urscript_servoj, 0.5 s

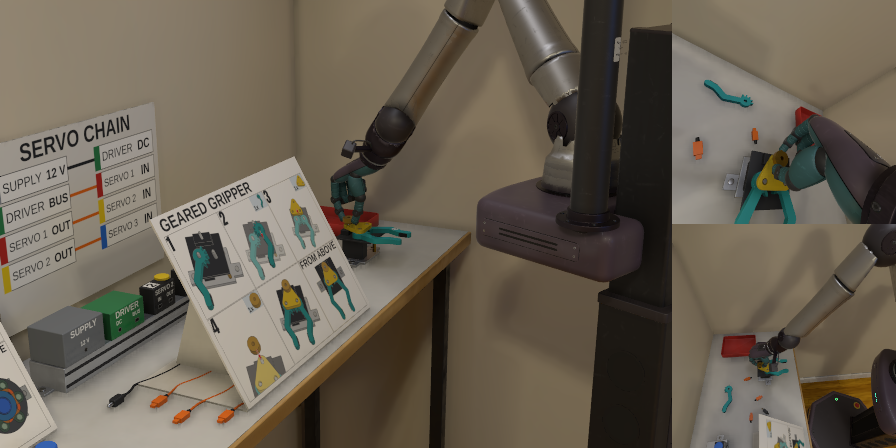R joints 16 47 21 107 49 -13 -62, 587 34 85, -1 -1 -100, 100 7 -1, 10, tips 15 30 124, 16 64 125, 7 45 62, -10 43 56, -22 41 51. Torso joints 736. Base. Camera -795 1274 650, 72 -63 -30, -66 -75 -1
servoj([0.2708, 0.8209, 0.3738, 1.8591, 0.8611, -0.2308, -1.0757])
rq_move(230)
set_thumb([0.015, 0.030, 0.124])
set_index([0.016, 0.064, 0.125])
set_middle([0.007, 0.045, 0.062])
set_ring([-0.010, 0.043, 0.056])
set_little([-0.022, 0.041, 0.051])
set_torso([0.736])
set_base([0.000, 0.000, 0.0000])

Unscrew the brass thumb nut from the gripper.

servoj([0.5623, 1.0439, 0.6141, 1.5049, 0.2070, 0.6213, -1.6304])
rq_move(255)
set_thumb([0.017, 0.048, 0.119])
set_index([0.018, 0.048, 0.120])
set_middle([0.007, 0.044, 0.063])
set_ring([-0.011, 0.042, 0.056])
set_little([-0.021, 0.041, 0.051])
set_torso([0.737])
set_base([0.000, 0.000, 0.0004])
